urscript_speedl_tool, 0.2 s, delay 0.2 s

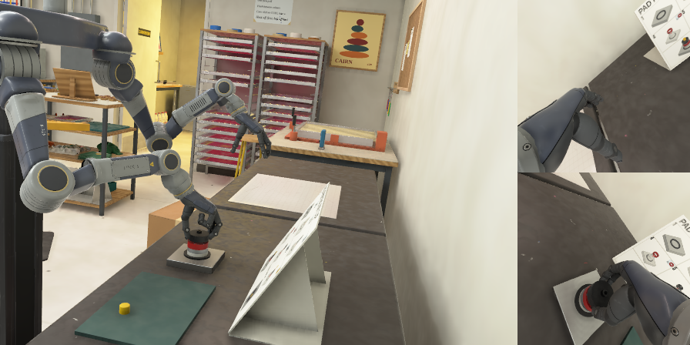R -118 464 1246, 0 100 1, 92 0 39, 47, tips 14 15 124, 24 77 125, 5 77 125, -10 42 56, -22 42 51. L -3 282 1608, 0 100 0, -96 0 27, 96, tips 15 12 123, 21 -106 124, 4 -106 125, -13 -107 122, -28 -104 102. Base. Camera 1286, 2 21 98, 99 -11 0

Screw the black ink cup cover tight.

speedl(in_tool([0.001, 0.001, 0.006, 0.01, 0.00, 1.94]), a=5) # right
rq_move(171) # right
set_thumb([0.000, 0.000, 0.000]) # right
set_index([0.000, 0.000, 0.000]) # right
set_middle([0.000, 0.000, 0.000]) # right
set_ring([0.000, 0.000, 0.000]) # right
set_little([0.000, 0.000, 0.000]) # right
speedl(in_tool([0.000, 0.000, 0.000, 0.00, 0.00, 0.00]), a=5) # left
rq_move(0) # left
set_thumb([0.000, 0.000, 0.000]) # left
set_index([0.000, 0.000, 0.000]) # left
set_middle([0.000, 0.000, 0.000]) # left
set_ring([0.000, 0.000, 0.000]) # left
set_little([0.000, 0.000, 0.000]) # left
set_base([0.000, 0.000, 0.00])
